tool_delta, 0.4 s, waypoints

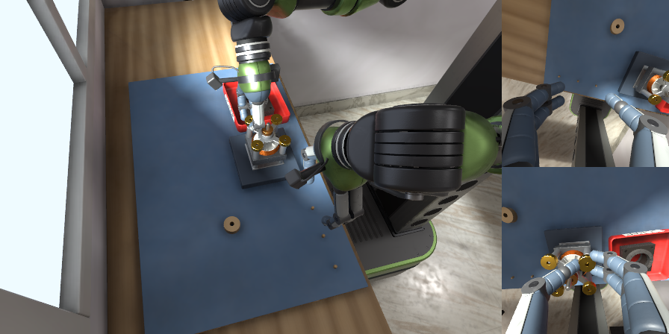R 23 505 440, 0 100 0, -26 0 97, 12, tips 0 -15 144, 12 15 146, -12 13 145. L 135 452 234, 0 100 0, -41 0 91, 59, tips 0 38 145, 12 -38 147, -12 -38 147. Base. Camera 637, 4 84 54, 100 -4 0

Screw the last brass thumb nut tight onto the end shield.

R500500510500500536488t500524488i500479491m500478489 L500500500500500500501t500499500i500500500m500499500 B500500500
